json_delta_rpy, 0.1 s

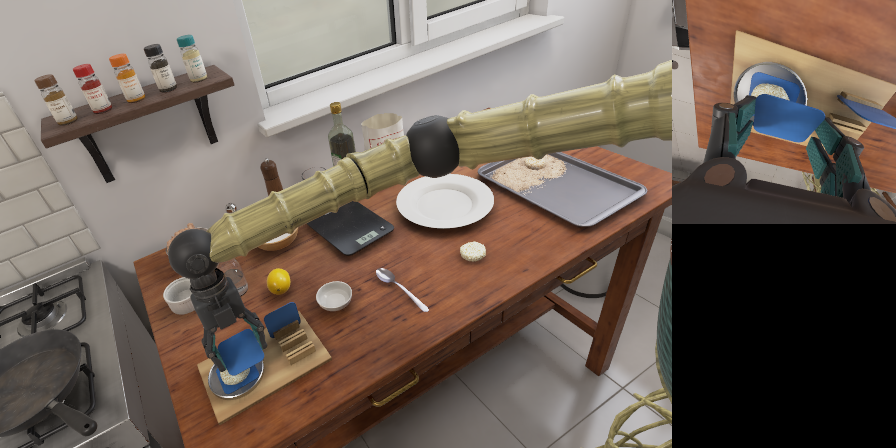R 835 168 942, -13 7 -99, -51 -86 0, 75. Base. Camera 292 495 1632, 48 -64 -60, -85 -49 -16

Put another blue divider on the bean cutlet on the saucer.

{"arm": {"position": {"x": 4.4, "y": 3.5, "z": -3.6}, "rotation": {"roll": 2.1, "pitch": 4.3, "yaw": 0.1}, "grip": 0.62}}
